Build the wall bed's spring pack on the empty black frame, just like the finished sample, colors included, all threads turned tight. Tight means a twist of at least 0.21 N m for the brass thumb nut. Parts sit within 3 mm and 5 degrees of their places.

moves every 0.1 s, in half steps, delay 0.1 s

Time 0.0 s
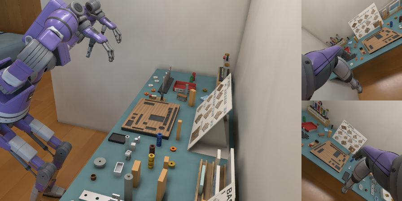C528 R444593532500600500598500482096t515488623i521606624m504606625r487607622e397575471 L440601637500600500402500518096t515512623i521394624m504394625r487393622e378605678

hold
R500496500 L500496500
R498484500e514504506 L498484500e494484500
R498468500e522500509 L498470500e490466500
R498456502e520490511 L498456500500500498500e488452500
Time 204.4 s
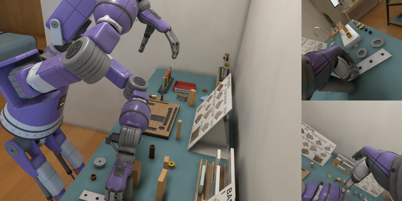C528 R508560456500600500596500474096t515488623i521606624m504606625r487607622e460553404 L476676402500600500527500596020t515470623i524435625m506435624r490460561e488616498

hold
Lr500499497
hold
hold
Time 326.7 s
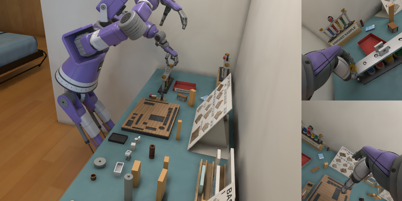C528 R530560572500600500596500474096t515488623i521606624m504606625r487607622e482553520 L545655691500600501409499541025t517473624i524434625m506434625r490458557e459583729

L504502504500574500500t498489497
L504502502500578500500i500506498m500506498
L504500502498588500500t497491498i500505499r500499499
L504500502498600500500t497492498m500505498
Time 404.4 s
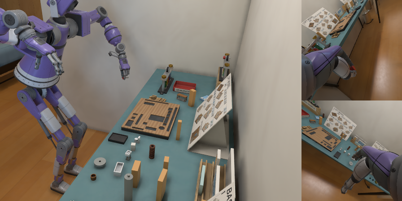C528 R396597497500600500596500474096t515488623i521606624m504606625r487607622e301563516 L459679685500600500461500592006t515468624i515438625m507455562r490457555e408578733

L518436495500548500500
L518434495500548500500
L516434495500548502500
L518434495500548502500
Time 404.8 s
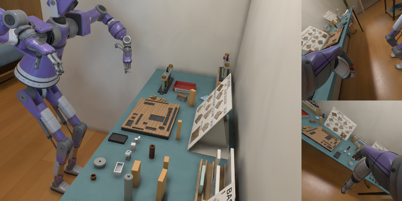C528 R396597497500600500596500474096t515488623i521606624m504606625r487607622e301563516 L462665684500600500495500600006t515468624i515438625m507455562r490457555e408577733

L516440495500544502500
L514448496500538500500
L508462498500528500500
L506476500500518502500
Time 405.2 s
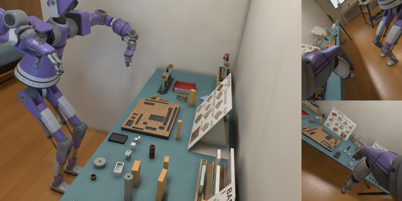C528 R396597497500600500596500474096t515488623i521606624m504606625r487607622e301563516 L465654683501600500522500597006t515468624i515438625m507455562r490457555e409587733

L502488500500510502500
hold
L500498500
hold
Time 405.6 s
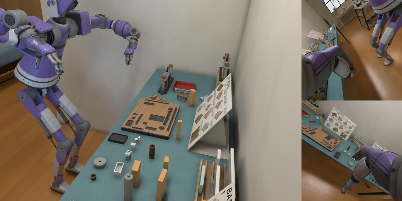C528 R396597497500600500596500474096t515488623i521606624m504606625r487607622e301563516 L466653684500600500527500596006t515468624i515438625m507455562r490457555e410592732

hold
B505500500
B516500500
B531500500
B546500501
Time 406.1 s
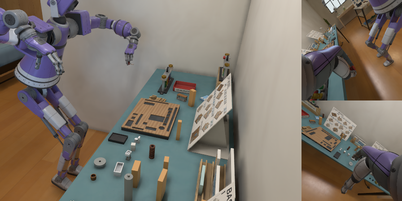C528 R399597496501600500596499473096t515488623i521606624m504606625r487607622e307563515 L469652683500600500527500596006t515468624i515438625m507455562r490457555e415591731

B556500501
B560500501
B561500500
B559500500
